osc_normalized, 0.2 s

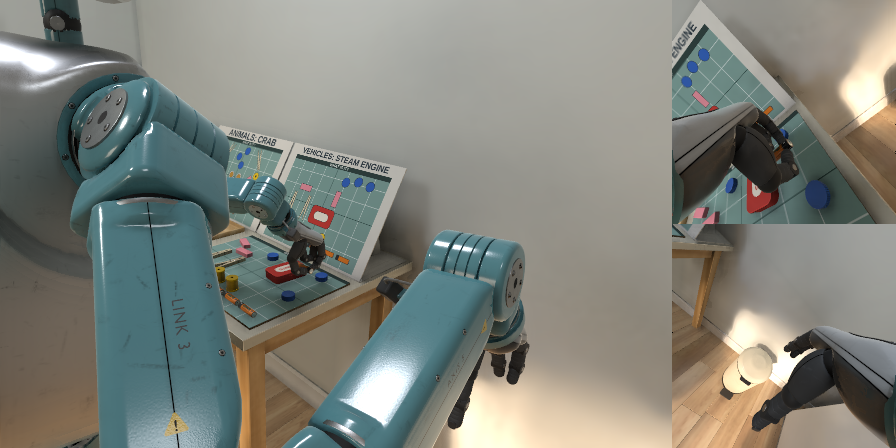R 351 -445 884, 0 0 -100, 100 0 0, 96, tips 15 -12 123, 21 106 124, 4 106 125. L 522 62 790, 0 0 -100, -100 -4 0, 2, tips 18 -34 106, 19 -58 107, 7 -44 67. Base. Camera -80 -613 1242, 67 66 -34, 71 -70 4

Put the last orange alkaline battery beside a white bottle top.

[0.000, 0.000, 0.000, 0.000, 0.000, 0.000, -1.00, 0.000, 0.000, 0.000, 0.000, 0.000, 0.000, 0.000, 0.000, 0.000, -0.075, 0.100, 0.005, -0.003, 0.010, -0.398, 1.00, 0.000, 0.000, 0.000, 0.000, 0.000, 0.000, 0.000, 0.000, -0.006, 0.000, 0.000, 0.000]
